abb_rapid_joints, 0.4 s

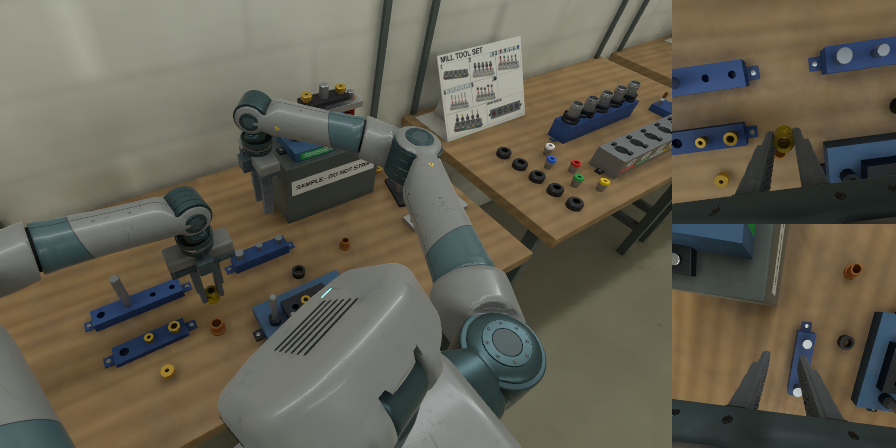R joints 92 28 -84 79 -90 97 -39, 707 -175 148, 1 -1 -100, -100 0 -1, 41. L joints 100 19 -104 104 96 -78 84, 559 26 81, 1 0 -100, 0 -100 0, 27. Torso joints 693. Base. Camera -12 88 862, 57 -39 -72, -52 -85 5
T_ROB_R: MoveAbsJ [92.4,28.2,-84.2,79.3,-90.3,96.9,-38.9], vmax, fine, tool0;
T_ROB_R: g_MoveTo 41.3;
T_ROB_L: MoveAbsJ [99.6,19.0,-103.5,104.1,95.8,-77.8,83.5], vmax, fine, tool0;
T_ROB_L: g_MoveTo 26.7;
Set_torso [693.3];
Set_base [0.0,0.0,0.0];

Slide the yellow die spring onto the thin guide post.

T_ROB_R: MoveAbsJ [88.1,42.9,-84.7,97.4,-91.4,94.1,-35.7], vmax, fine, tool0;
T_ROB_L: MoveAbsJ [106.0,11.9,-98.3,108.3,103.2,-80.8,94.2], vmax, fine, tool0;
T_ROB_L: g_MoveTo 0.0;
Set_base [0.0,-0.1,0.0];
